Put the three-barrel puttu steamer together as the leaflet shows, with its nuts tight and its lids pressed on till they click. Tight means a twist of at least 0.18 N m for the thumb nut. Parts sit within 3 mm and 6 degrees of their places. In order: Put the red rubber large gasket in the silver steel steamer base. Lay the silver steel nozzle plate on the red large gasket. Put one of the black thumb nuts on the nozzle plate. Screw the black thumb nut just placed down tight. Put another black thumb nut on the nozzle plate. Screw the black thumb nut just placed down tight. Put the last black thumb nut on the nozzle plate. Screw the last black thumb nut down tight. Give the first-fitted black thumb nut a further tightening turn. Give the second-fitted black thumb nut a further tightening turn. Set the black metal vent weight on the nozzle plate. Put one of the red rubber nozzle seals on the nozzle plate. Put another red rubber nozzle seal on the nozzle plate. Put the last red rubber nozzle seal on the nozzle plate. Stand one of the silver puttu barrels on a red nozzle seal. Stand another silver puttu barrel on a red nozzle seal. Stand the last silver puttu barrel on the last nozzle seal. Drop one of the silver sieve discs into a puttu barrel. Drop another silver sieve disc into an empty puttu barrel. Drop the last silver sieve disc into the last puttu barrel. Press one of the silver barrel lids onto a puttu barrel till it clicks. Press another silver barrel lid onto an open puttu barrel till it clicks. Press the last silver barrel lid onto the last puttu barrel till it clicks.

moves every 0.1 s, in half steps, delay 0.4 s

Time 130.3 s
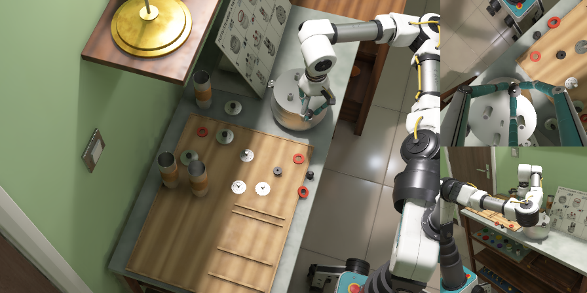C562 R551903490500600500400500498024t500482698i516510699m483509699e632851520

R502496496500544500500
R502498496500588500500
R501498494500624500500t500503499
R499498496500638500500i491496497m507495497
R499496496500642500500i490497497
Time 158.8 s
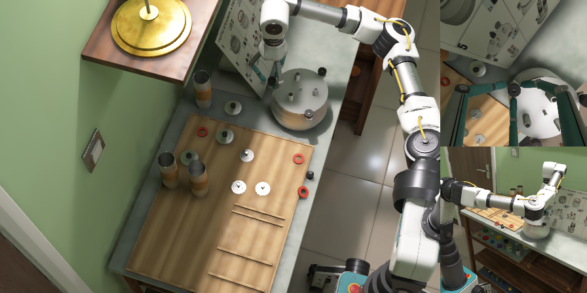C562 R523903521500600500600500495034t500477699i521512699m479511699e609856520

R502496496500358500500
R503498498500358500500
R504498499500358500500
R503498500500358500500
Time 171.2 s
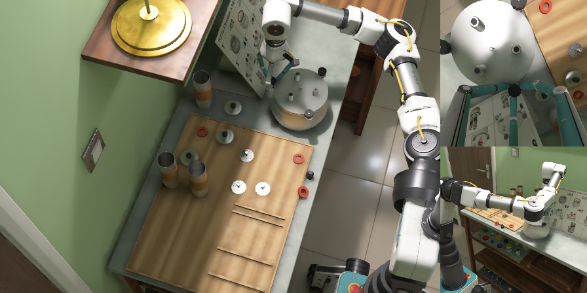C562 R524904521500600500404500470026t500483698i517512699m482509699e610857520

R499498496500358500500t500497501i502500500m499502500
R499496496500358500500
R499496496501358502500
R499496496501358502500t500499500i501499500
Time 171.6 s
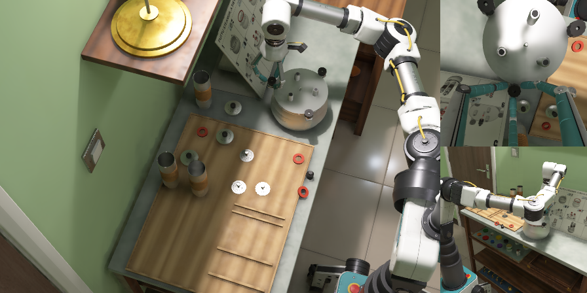C562 R524903521500600500451500413030t500479699i518513699m480510699e610856520

R500498497501358502500
R502498496500358500500
R502498496500358500500
R501496494500358500500
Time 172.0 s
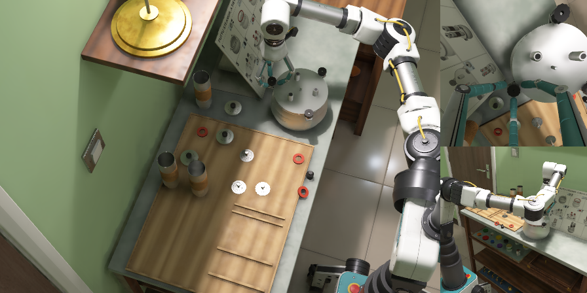C562 R524903521500600499540500408034t500477699i520512699m480512699e609856520

R501496494501358502500e501490502
R501496494501358502500
R502496496501358502500
R503496498500358500500
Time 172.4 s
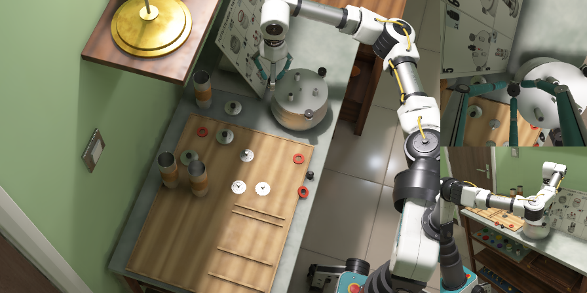C562 R524904521500600499590500457034t500476699i521512699m480512699e609856520

R503496498500358500500
R503498498500358500500
R503498498500358500500
R505498496500358500500
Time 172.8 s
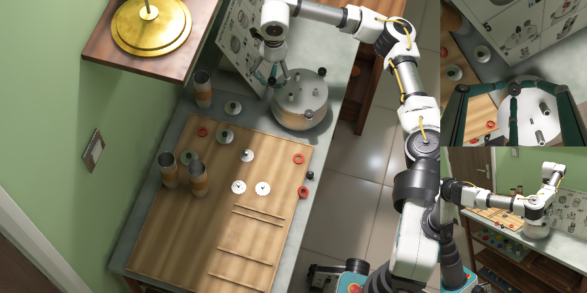C562 R524903520500600500593500536034t500476699i521512699m480512699e609855520

R503496498500358500500
R503496498500358500500
R502496499500358500500
R502496499500358500500
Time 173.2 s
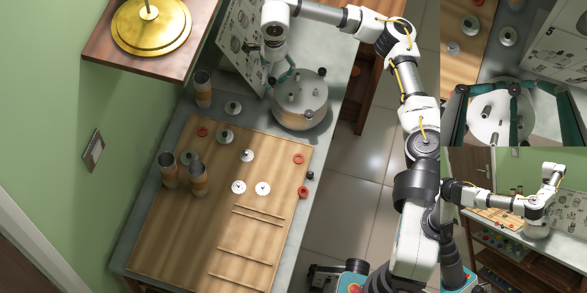C562 R524904520500600500538500593034t500476699i521512699m480512699e609855520

R502498499500358500500
R502498499500364500500t500502500i498499500m502499500
R502498499500394500500t500508500i493497500m507496500
R502496499500428500500t500503500i498499500m501499500
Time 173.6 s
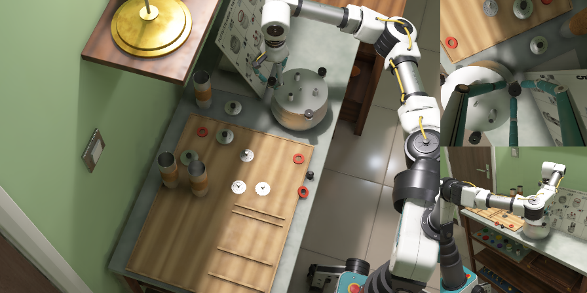C562 R524903520500600500458500591034t500476699i521512699m480512699e610855520

R500496497500464500500t500504498i494497498m506497498
R502496496500484500500t500506497i490494496m510495496
Rt500509497i487492495m512493495
Rt500505499i490494497m509495497
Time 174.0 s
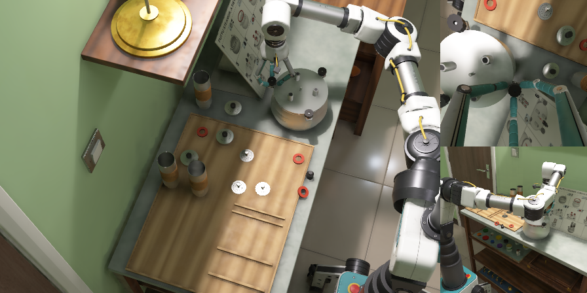C562 R524904521500600500409500541026t500481699i518511700m483510699e610855520

Rt500502500i492495498m507496498
hold
R503496498500524500500
R502496496500568500500t500504499i491495497m509495497e500496500
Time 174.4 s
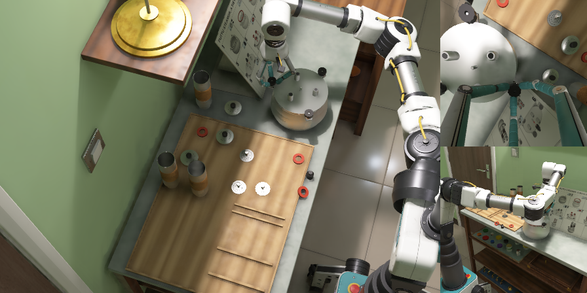C562 R524904521500600500405500531022t500484698i516510699m485509698e610855520

R502496496500610500500t500505498i489494496m510494496
R502496496500632500500t500506498i487494495m511493496
R502498496500640500500
R502496496500642500500
R502496496500644500500i487495496
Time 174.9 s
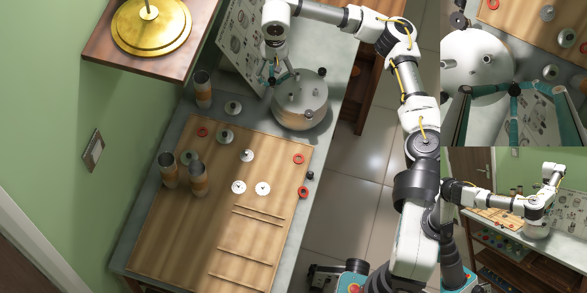C562 R524904521500600500413500550022t500484698i517509699m485509698e610855520

R502496496500642500500
R502496496500642500500i486496496
R500496497502642499500
R500496497502644499500
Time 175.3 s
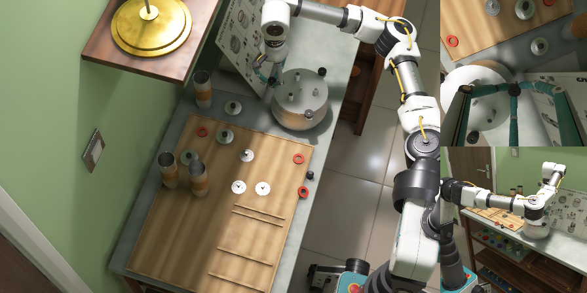C562 R524904520500600500475500597022t500484698i517509699m485509698e610855520

R500496497500644500500e500498500
R500496497500642500500
R502496499500642500500
R502496499500642500500
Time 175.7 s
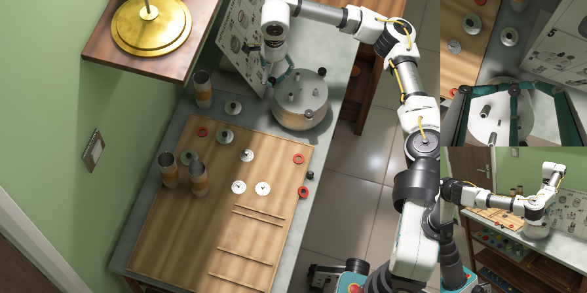C562 R524904520500600500553500585022t500484698i517509699m485509698e609856520

R502496499500644500500
R503496498500642500500
R503496498500642500500
R503496498502642499500
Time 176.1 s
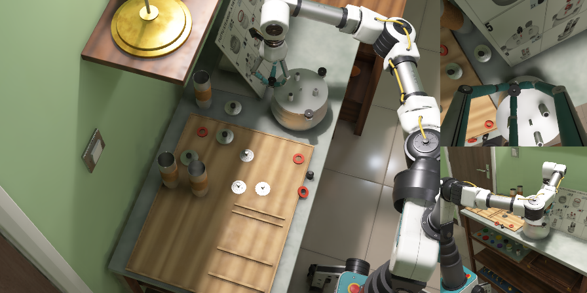C562 R523904520500600499598500519022t500484698i516509699m485508698e609855520

R503496498502644499500
R503496498500644500500i487497496
R503496498500642500500e503498500
R503496498500642500500
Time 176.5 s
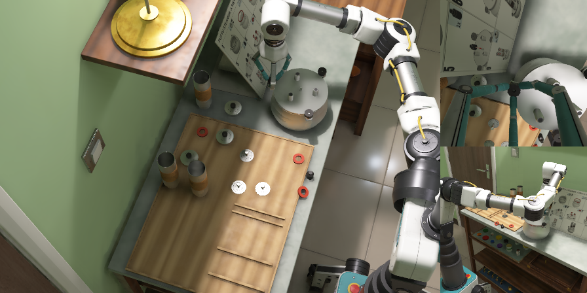C562 R523904521500600500581500441022t500484698i516509699m485508698e609856520

R503496498500642500500
R503496498500644500500
R503496498500642500500
R503496498500642500500
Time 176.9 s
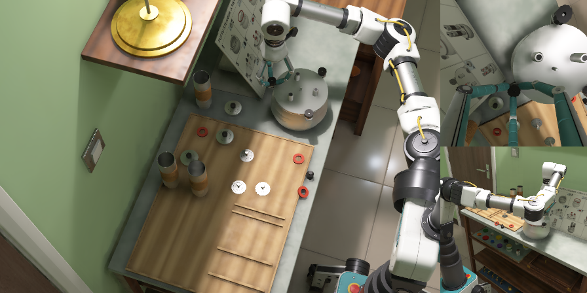C562 R524904521500600500512500401022t500484698i515510699m484508698e609856520

R502496496500642500500
R502496496500624500500t500503499i494497498m506497498
R502496496500588500500t500499500i499500500m500499500
R503496498500526500500i501501500m499500500
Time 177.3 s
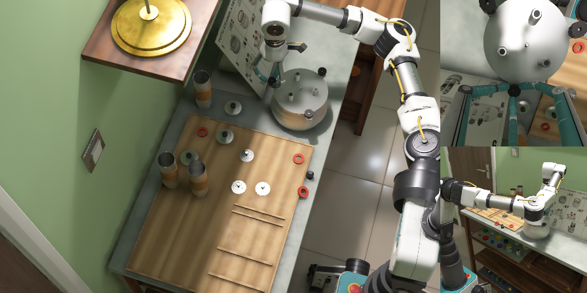C562 R524904521500600500436500423022t500484698i515510699m484508698e610856520

R502498499500454500500t500498500i501501500m499500500
R502498499500400500500t500498500i501501500m498501500
R499498498500370500500t500498500i501501500e503494500
R499496498500360500500t500498500i502501500
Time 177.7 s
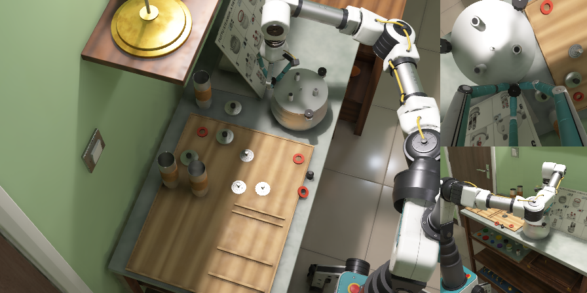C562 R524904521500600500403500477024t500483698i516510699m483509699e609857520

R500496497500356500500t500497501m499501500
R500496497500356500500t500497501i502500500m499501500
R499498496500356500500t500497501
R499496496500356500500m499501501
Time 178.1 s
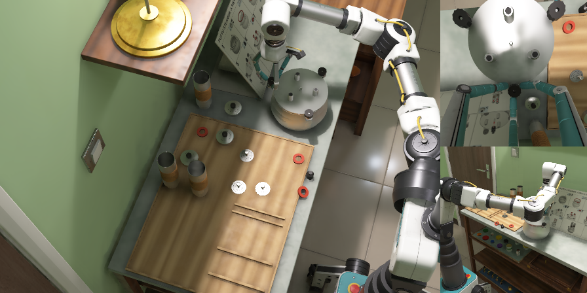C562 R524904521500600500427500431028t500481698i518512699m481510699e609857520

R499496496500356500500i501500500
R499496496500356500500
R501498494498358501500
R501498494498358501500
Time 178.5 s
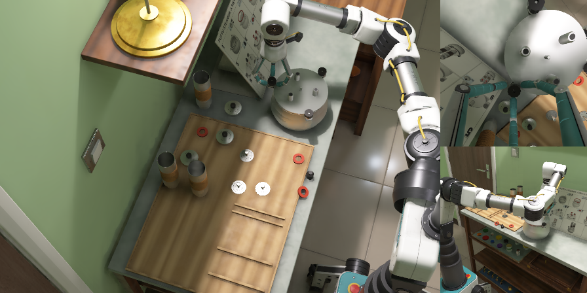C562 R524904521500600500501500400033t500477699i520512699m480511699e609856520

R502498496501356502500
R502496496501356502500
R502496496501356502500
R502496496500356500500
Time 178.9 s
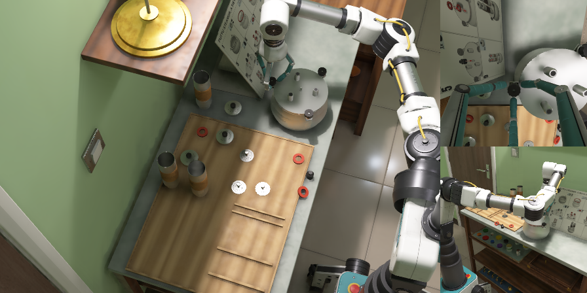C562 R523904521500600499574499433034t500477699i520512699m479512700e609856520

R502496496500356500500e506492501
R504496495500356500500
R504496495500358500500
R505498496500358500500
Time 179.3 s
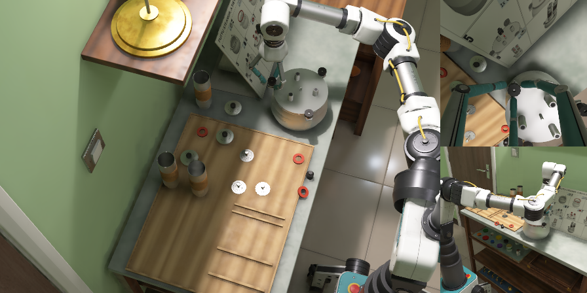C562 R524904520500600500600500509034t500477699i521512699m479512700e609856520

R503498498500358500500
R502498499500356500500
R502496499500356500500
R502496499500356500500
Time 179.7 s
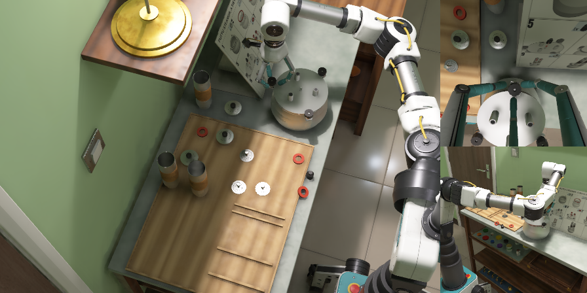C562 R524904520500600500561500579034t500477699i521512699m479512700e609855520

R503498498500356500500
R503498498500376500500t500504500i496497500m506497499
R503498498500410500500t500510500i491495500m510495499
R502496499500448500500t500502499i496498499m505497498
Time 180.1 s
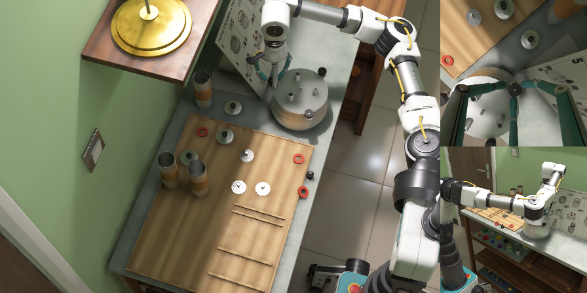C562 R524904520500600500483500599034t500477699i521512699m479512700e610855520

R502496499500476500500t500504498i492495497m508495497
Rt500506497i487492495m514493495
hold
Rm513495496
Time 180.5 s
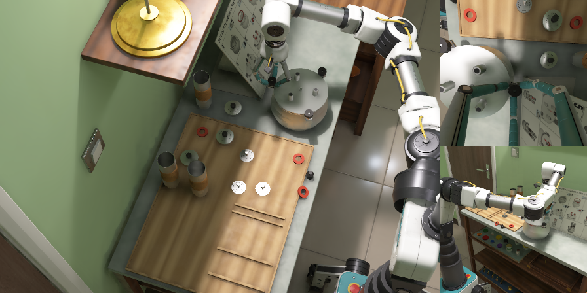C562 R524904520500600500426500568024t500484699i517510700m484509700e610855520

hold
R502496496500506500500
R501496494500542500500
R501496494500584500500m513496496
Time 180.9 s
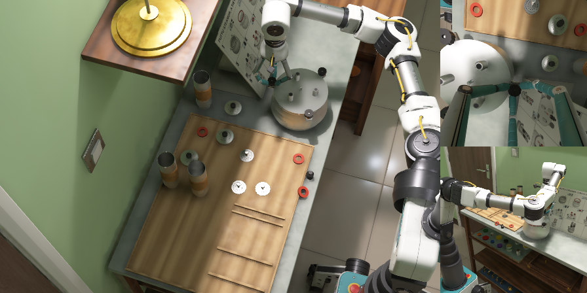C562 R524904521500600500422500563022t500484697i517510699m485506699e610855520

R501496494500618500500
R501496494500630500500i486494495m511494496
R499496496500634500500e503498500
R499496496500634500500
R499496496500636500500
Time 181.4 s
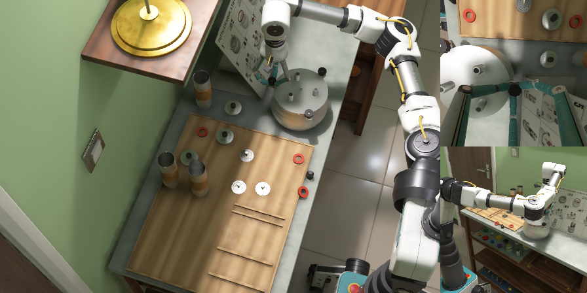C562 R524904521500600500435500576021t500484697i517509699m485508699e610855520

R499496496500636500500
R500496497500636500500
R500496497502636499500i486495496m511494496
R499496498502636499500
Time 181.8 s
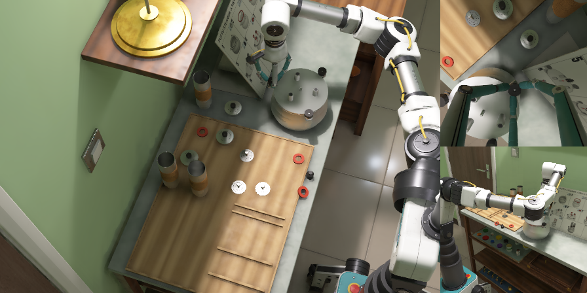C562 R524904520500600500505500600021t500484697i517509699m485507699e610855520

R499496498502636499500
R502496499500636500500
R502496499500628500500
R502496499500592500500i486496496
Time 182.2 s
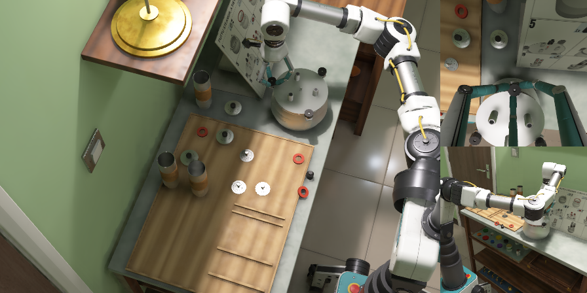C562 R524904520500600499574500567021t500484697i517509699m485507699e609855520

hold
hold
hold
hold
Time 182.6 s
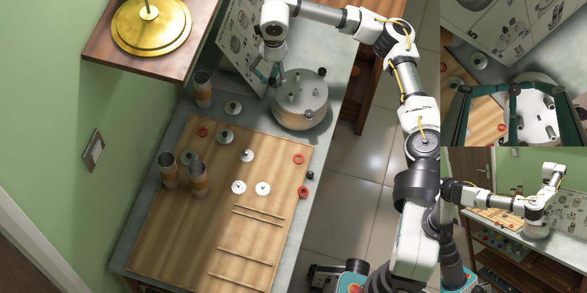C562 R523904520500600499599500489021t500484698i517509699m485507699e609856520

hold
R502496499500540500500t500513495i477491491m521489491
R503496500500578500500t500523491i465484484m532483484
R503496500500608500500t500524490i464482482m534482482e506496501
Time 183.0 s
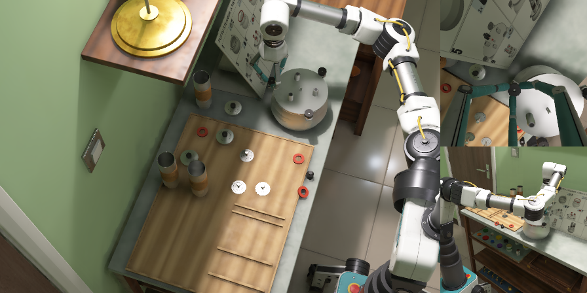C562 R523904520500600499597500475021t500484698i516510699m485506699e609856520

R503496500502614499500m535483483
R504496499502610499500t500523491i466480483
R503496498502600499500m536485483
R503494498500588500500
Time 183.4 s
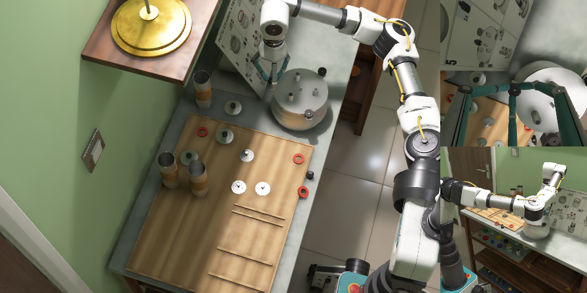C562 R523904521500600499588500452019t500485697i515511699m485505698e609856520

R503496498500578500500
R503496498500566500500
R503496498501556502500
R503494498500550500500
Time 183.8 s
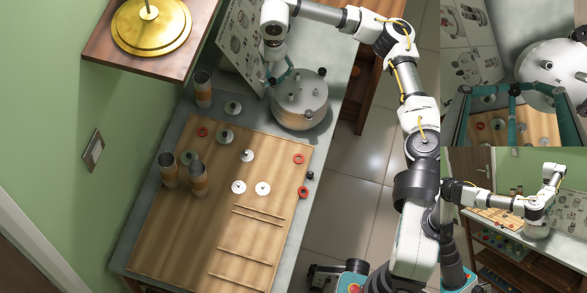C562 R523904521500600500544500410019t500486697i514510698m485505698e609856520

R503494498500548500500
R503496498500546500500
R505496496502546499500
R505496496502546499500
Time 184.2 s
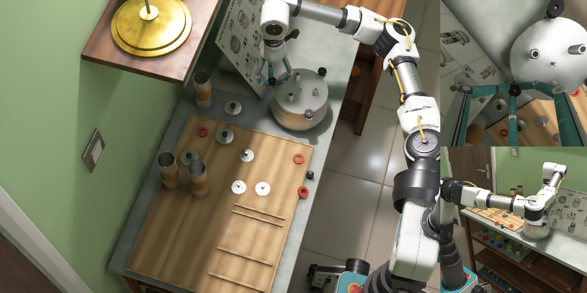C562 R523904521500600500508500400019t500486697i515510698m486506698e609856520

R505496496500546500500
R505496496500546500500
R504496495500546500500
R504496495500548500500i462484482m532481483
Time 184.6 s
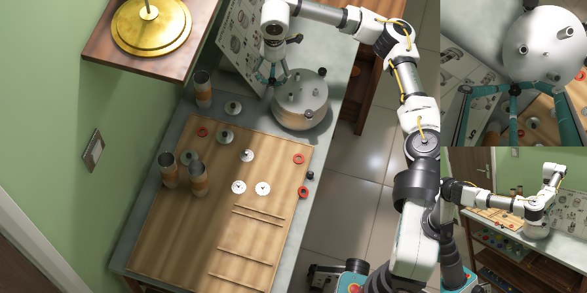C562 R523904521500600500481500402019t500486697i516509699m486507698e609856520

R504496495500548500500
R504496495500546500500
R504496495500546500500i461486482
R504496495500546500500
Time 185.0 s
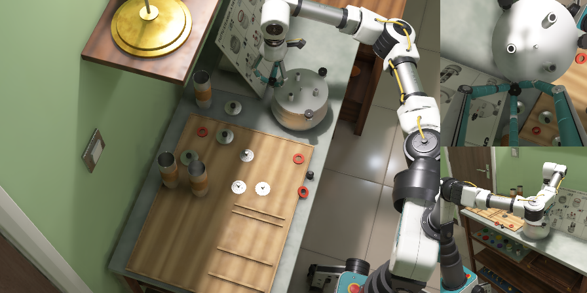C562 R524904521500600500456500410019t500486697i517507699m488508698e609857520

R504496495500548500500m531480483
R502496493502548499500
R502496493502544499500
R502496493500532500500t501522492i460488482m530478484
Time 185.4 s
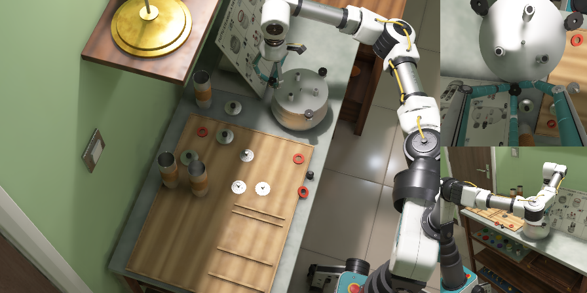C562 R524904522500600500433500425019t500486697i517508699m488508698e609857520

hold
hold
Rt501522492i459489482m529477484
hold
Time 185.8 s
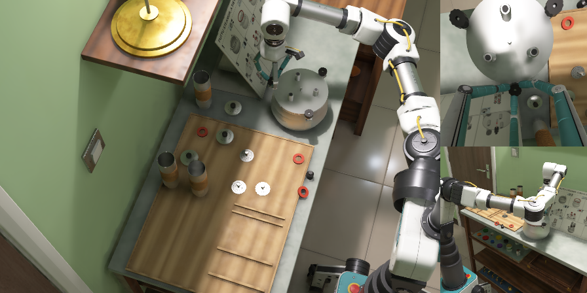C562 R524904522500600500416500445019t500486696i518507699m488508698e609857520

hold
Rt501522492i458490482
hold
hold
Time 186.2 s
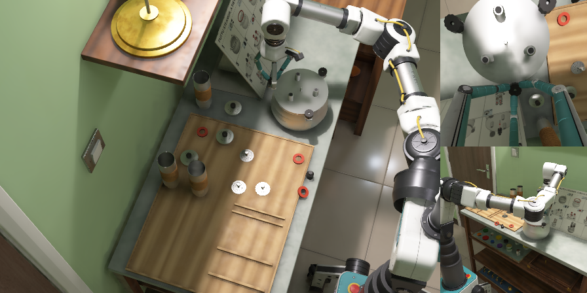C562 R524904521500600500414500449019t500486697i517508699m488508698e609857520

Rt501522492m529477484
R501494494t500511496i479493492m515488493
Rt500501500i500499500m501500500
Rt500499500i501500500m500501500
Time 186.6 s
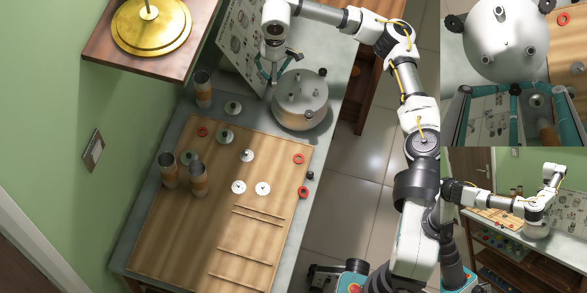C562 R524904521500600500414500449019t500486697i517509699m487507698e609857520

Rt500499500i501501500m499501500
R502494496t500498500i501501500m499500500
Ri501501500m499500500
hold
Ri500501500
